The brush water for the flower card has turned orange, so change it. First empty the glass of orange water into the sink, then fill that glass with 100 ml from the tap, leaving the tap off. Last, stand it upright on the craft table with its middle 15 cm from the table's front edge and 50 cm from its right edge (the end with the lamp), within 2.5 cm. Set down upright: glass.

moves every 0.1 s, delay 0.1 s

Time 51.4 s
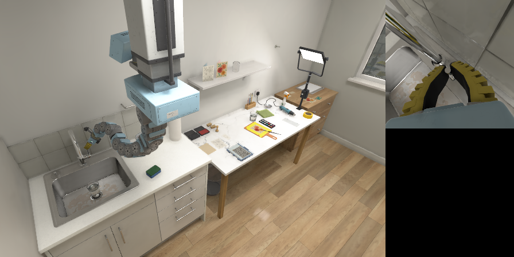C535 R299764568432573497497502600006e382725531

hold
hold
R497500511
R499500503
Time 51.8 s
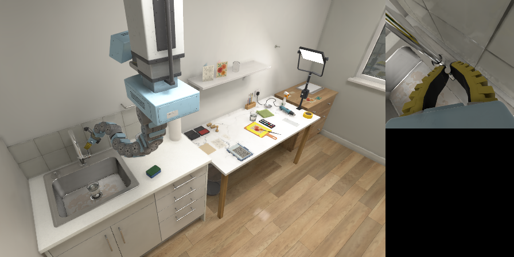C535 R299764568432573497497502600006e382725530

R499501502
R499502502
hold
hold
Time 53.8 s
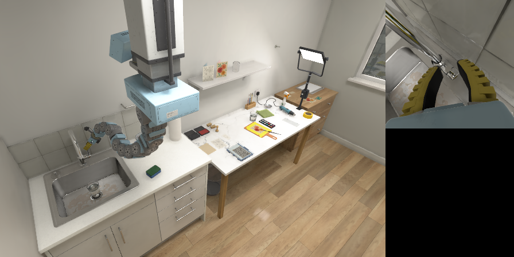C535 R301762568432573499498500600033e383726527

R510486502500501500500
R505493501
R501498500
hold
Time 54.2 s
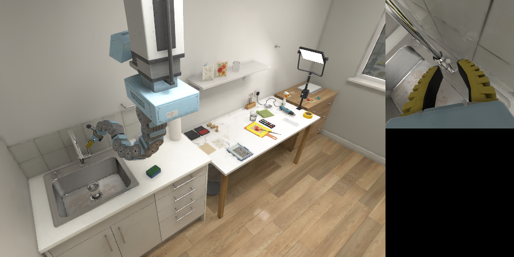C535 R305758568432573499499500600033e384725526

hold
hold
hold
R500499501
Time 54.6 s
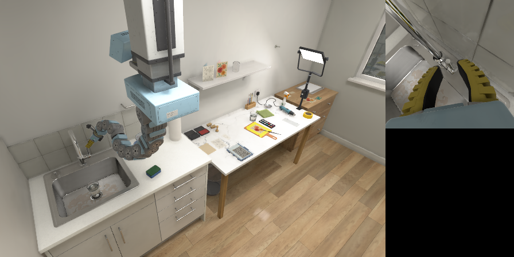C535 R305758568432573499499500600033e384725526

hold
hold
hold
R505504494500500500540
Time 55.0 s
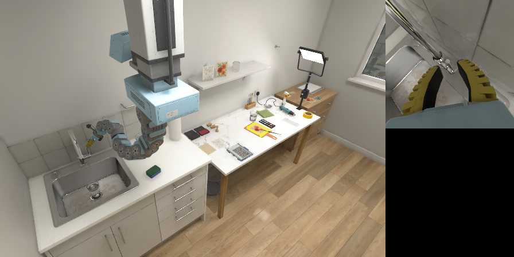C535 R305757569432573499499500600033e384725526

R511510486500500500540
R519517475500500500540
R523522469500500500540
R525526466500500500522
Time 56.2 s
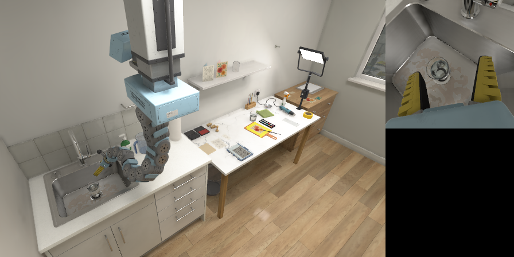C535 R328793531430571504506501600092e410746482

R510539473501505502500e520515474
R505539476501505501500e514513481
R498534483501504501500
R492525493
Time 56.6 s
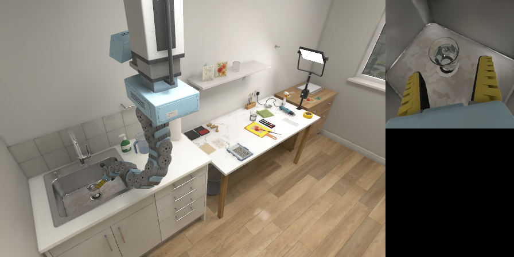C535 R331810520429570509513500599092e416752474

R490516499500501500500
R492507501
hold
hold
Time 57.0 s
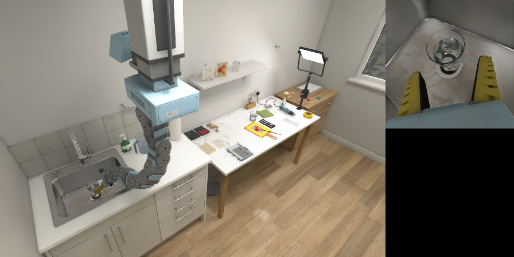C535 R328817519429569510514500599092e414753476

hold
R493506501
R486512502
R482515502
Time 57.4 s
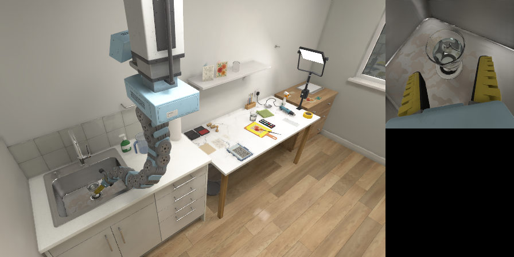C535 R326819519429569510515500599092e412754478

R481516502
R481518502
R482518502
R484515503
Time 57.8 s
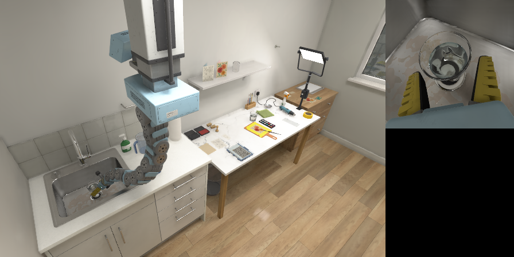C535 R317826520429569510514500599092e405756486

R488512501
R493506501
hold
hold
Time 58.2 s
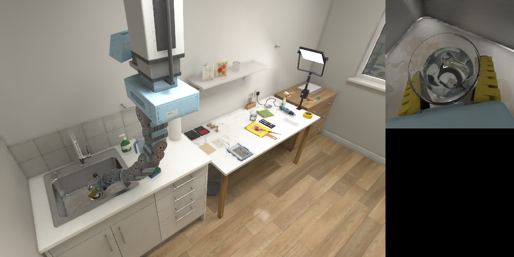C535 R312830521429569510514500599092e402756491

hold
hold
hold
R500501500
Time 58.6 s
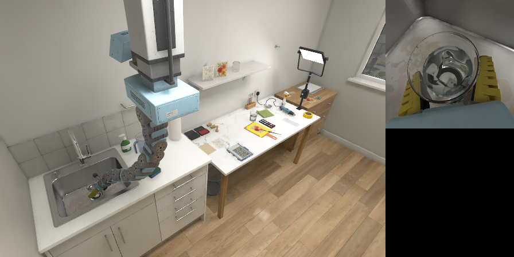C535 R313830521429569510514500599092e402756490

hold
hold
R501500499
hold
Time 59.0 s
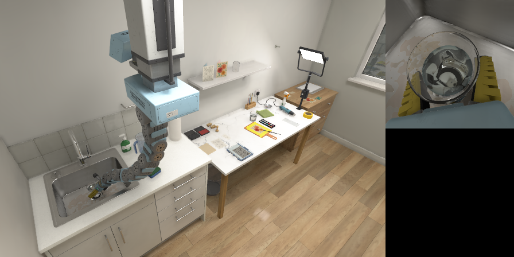C535 R313831521429569510514500599092e402756491

hold
R499500500500500500460
R500500500500500500460
R500500500500500500460
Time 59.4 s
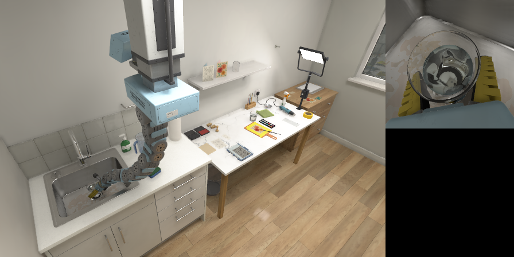C535 R313831520429569510514500599087e402756490

R500500500500500500460
R500500501500500500490
R500499500500500500490
R500499500500500500490
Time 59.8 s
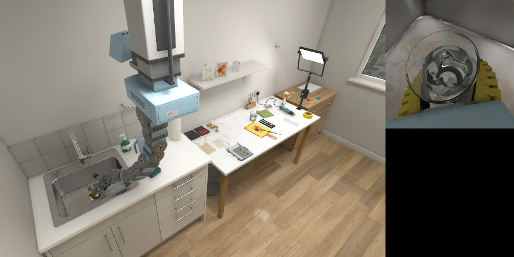C535 R313831521429569510514500599070e402756491

hold
hold
hold
hold
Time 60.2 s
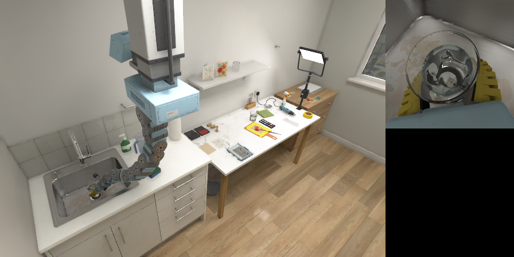C535 R313831521429569510514500599070e402756491

hold
R500494500
R499484500501500500500
R499478499503498500500
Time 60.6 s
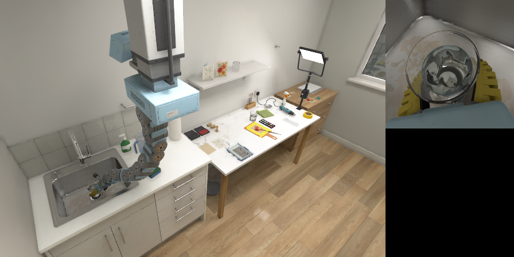C535 R313829520429570510514500599070e402755488

R500477499506495501500
R499480499510491501500
R498486497513489501500e509504497
R498487497514489501500e510505498
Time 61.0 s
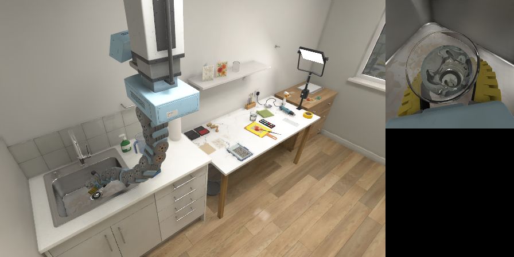C535 R313820520428568510504489599070e405754484

R499487497514488501500
R499488496514488500500
R500488497514488500500
R500487497514488501500
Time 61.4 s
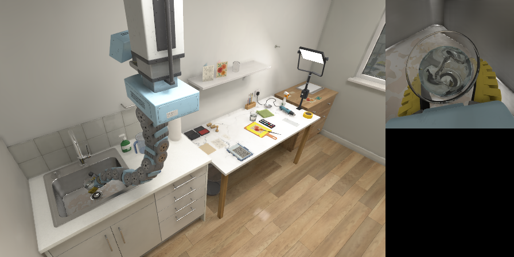C535 R313815518425566511486468594070e409756484

R500488497513488501500
R499491497512490500500
R498493499511492501500
R499496499509493501500
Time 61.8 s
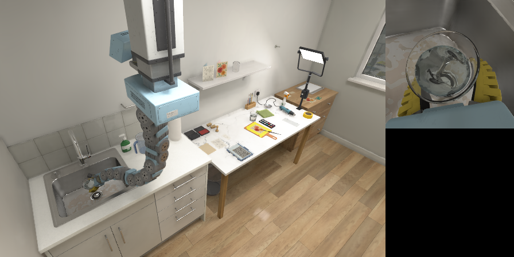C535 R312811517423563511471450582070e412757485

R501498501507494500500
R500498501506495500500
R499499500507495500500
R500499500507495500500
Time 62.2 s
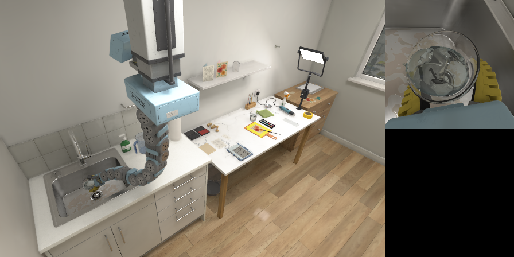C535 R312810517422561511464441573070e414758487

R500498500506496501500
R500499500506496501500
R500500500507495500500
R500499500507495500500
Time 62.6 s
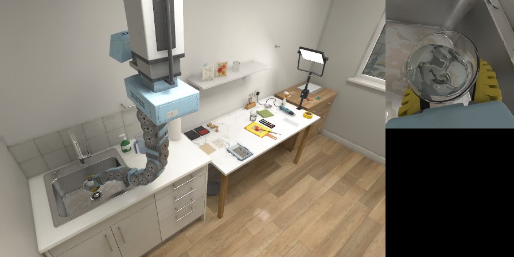C535 R312810517421560512460434564070e416759489

R500498500507495500500
R500499500506495500500
R500499501505496500500
R500499500504497500500
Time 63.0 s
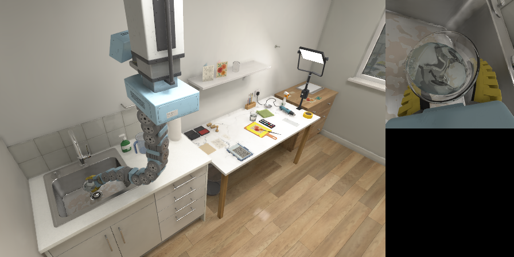C535 R312810517420559512455428554069e417760491

hold
hold
hold
hold
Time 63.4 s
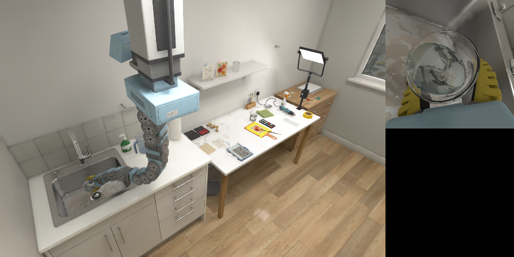C535 R312810517420558512454427551069e417760492

R499498501
hold
hold
hold
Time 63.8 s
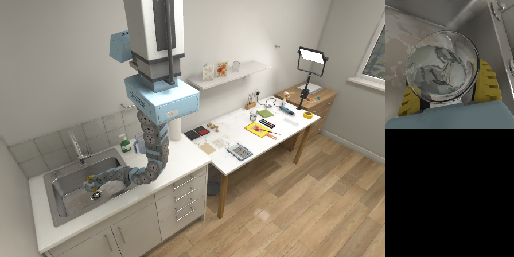C535 R312810517420558512454427551069e417760492

hold
hold
hold
hold
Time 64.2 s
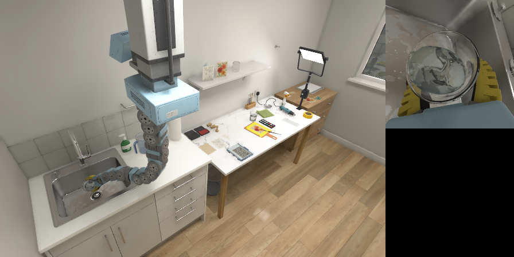C535 R312810517420558512454427551069e417760492

hold
hold
hold
hold
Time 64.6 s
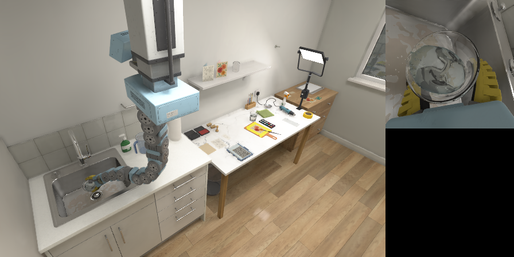C535 R312810517420558512454427551069e417760492

hold
hold
hold
hold
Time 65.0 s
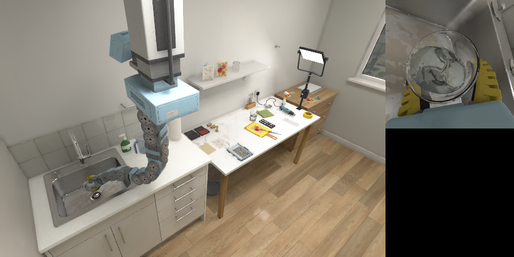C535 R312810517420558512454427551069e417760492

hold
hold
hold
hold
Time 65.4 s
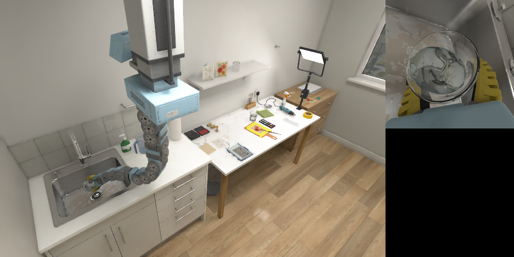C535 R312810517420558512454427551069e417760492

hold
hold
hold
hold
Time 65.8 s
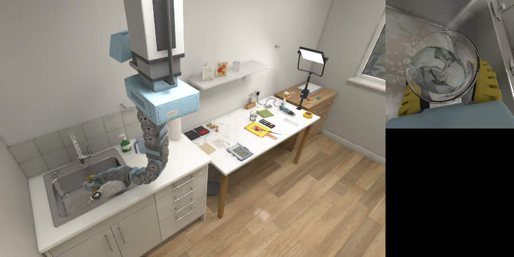C535 R312810517420558512454427551069e417760492

hold
hold
hold
hold
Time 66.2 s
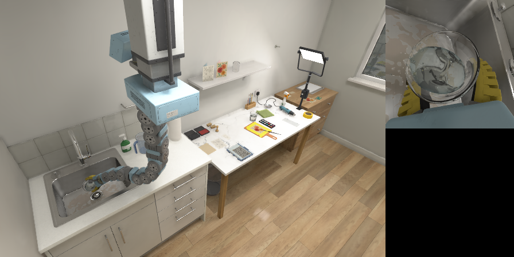C535 R312810517420558512454427551069e417760492

hold
hold
hold
hold
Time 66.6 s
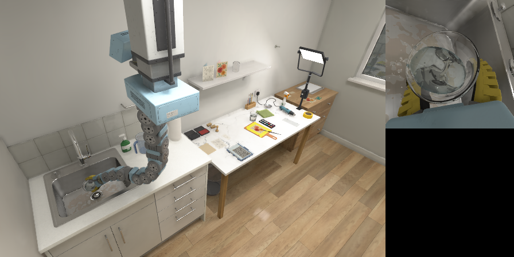C535 R312810517420558512454427551069e417760492

hold
hold
hold
hold
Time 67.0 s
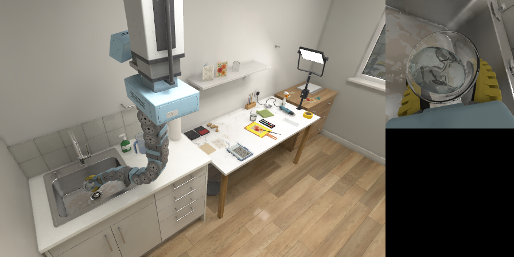C535 R312810517420558512454427551069e417760492

hold
hold
hold
hold
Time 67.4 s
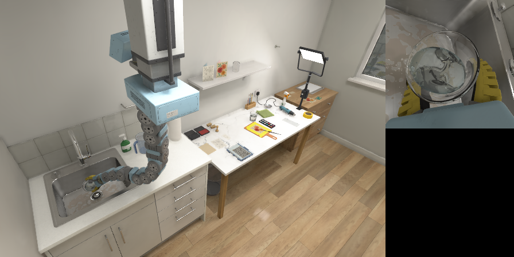C535 R312810517420558512454427551069e417760492

hold
hold
hold
hold
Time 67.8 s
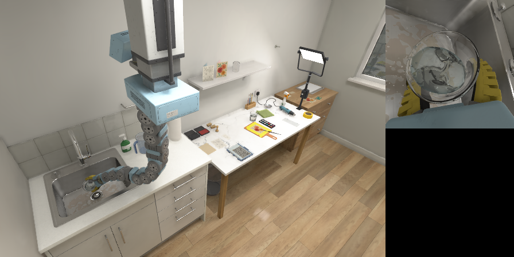C535 R312810517420558512454427551069e417760492

hold
hold
hold
hold
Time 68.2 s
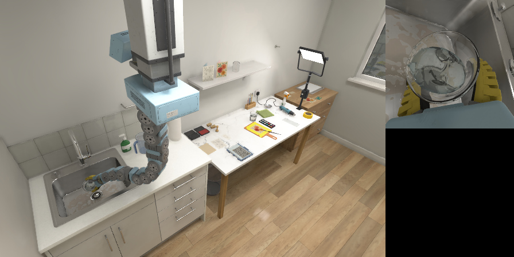C535 R312810517420558512454427551069e417760492

hold
hold
hold
hold
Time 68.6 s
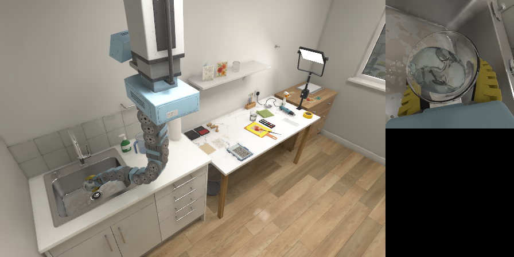C535 R312810517420558512454427551069e417760492

hold
hold
hold
hold
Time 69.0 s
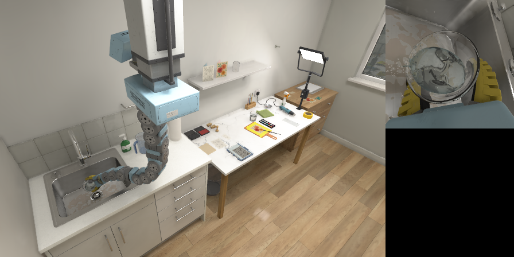C535 R312810517420558512454427551069e417760492

hold
hold
hold
hold
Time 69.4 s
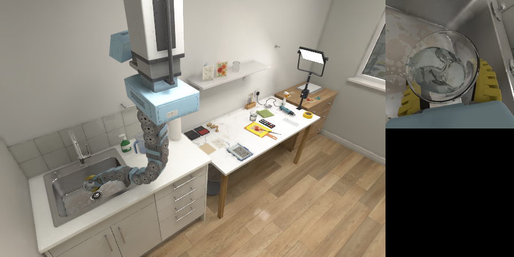C535 R312810517420558512454427551069e417760492

hold
hold
hold
hold
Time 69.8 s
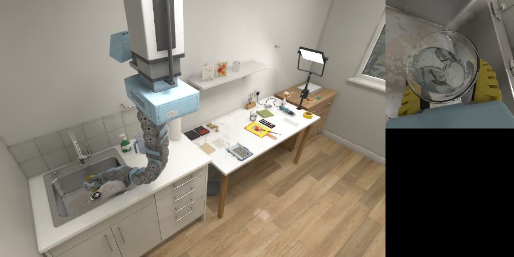C535 R312810517420558512454427551069e417760492

hold
hold
hold
hold
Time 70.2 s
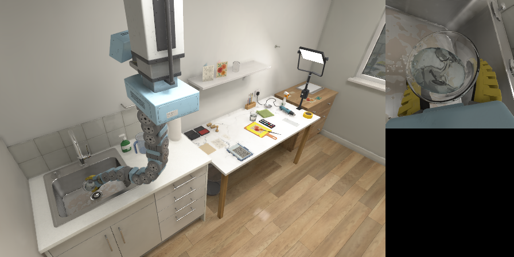C535 R312810517420558512454427551069e417760492

hold
hold
hold
hold
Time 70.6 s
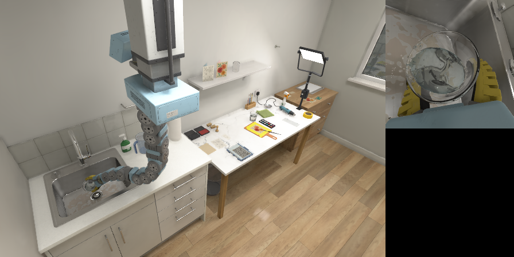C535 R312810517420558512454427551069e417760492

hold
hold
hold
hold
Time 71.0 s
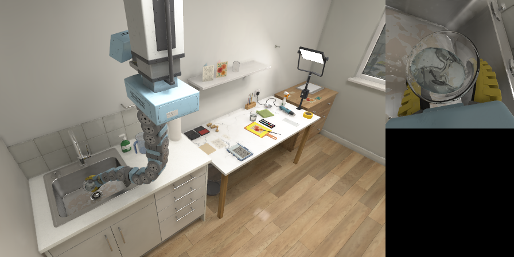C535 R312810517420558512454427551069e417760492

hold
hold
hold
hold
